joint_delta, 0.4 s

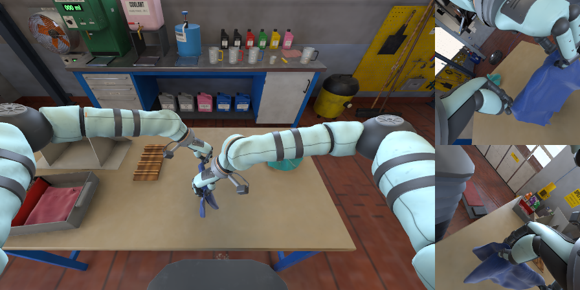R joints 79 38 -87 111 96 -45 4, 337 40 1019, 0 0 -100, -7 100 0, 0, tips 14 34 104, 18 47 105, 2 46 105. L joints 83 47 -93 92 127 -42 -30, 461 50 1019, 0 0 -100, -7 100 0, 0, tips 11 -51 98, 17 -35 103, 4 -34 99. Torso joints 371. Base. Head 0 45. Camera 87 1 1504, 69 0 -72, 0 -100 0

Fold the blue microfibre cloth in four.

R486438487452447510538500t504534479i498477488m502489494 L458513509487500487453500t506483488i498516490m500502499
